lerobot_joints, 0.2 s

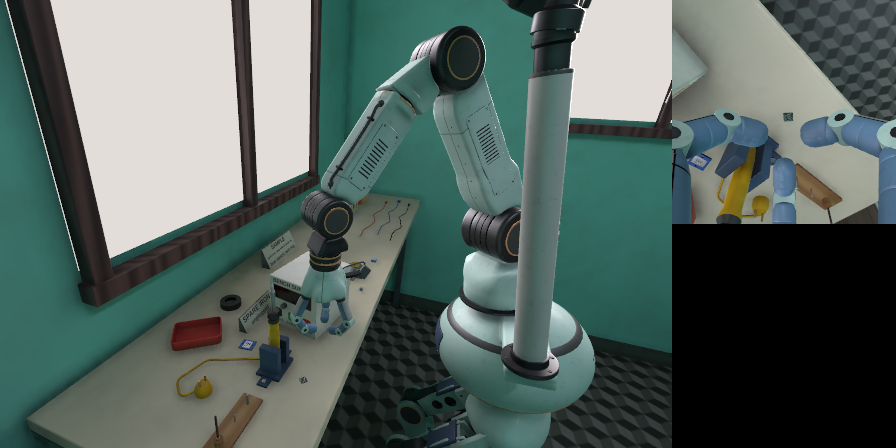R joints -44 16 123 -12 36 -56, 267 272 897, 0 -1 -100, -33 94 -1, 28, tips 0 -22 133, 19 11 133, -19 11 133. Torso joints 237. Base. Camera 35 777 1343, 36 -86 -36, -91 -40 4
{"j1.pos": -43.9, "j2.pos": 15.6, "j3.pos": 122.8, "j4.pos": -12.0, "j5.pos": 35.7, "j6.pos": -56.1, "grip.pos": 19, "thumb_x.pos": 0.0, "thumb_y.pos": -21.6, "thumb_z.pos": 133.1, "index_x.pos": 19.0, "index_y.pos": 11.0, "index_z.pos": 132.6, "middle_x.pos": -18.9, "middle_y.pos": 11.3, "middle_z.pos": 132.9, "t1.pos": 237.0, "forward.pos": 0.0, "left.pos": 0.0, "turn_left.pos": 0.0}

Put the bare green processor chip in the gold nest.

{"j1.pos": -45.5, "j2.pos": 24.7, "j3.pos": 119.4, "j4.pos": -13.7, "j5.pos": 30.0, "j6.pos": -55.3, "grip.pos": 19, "thumb_x.pos": 0.0, "thumb_y.pos": -21.5, "thumb_z.pos": 133.1, "index_x.pos": 18.6, "index_y.pos": 11.4, "index_z.pos": 133.0, "middle_x.pos": -19.1, "middle_y.pos": 11.5, "middle_z.pos": 133.1, "t1.pos": 236.9, "forward.pos": 0.0, "left.pos": -0.1, "turn_left.pos": 0.0}
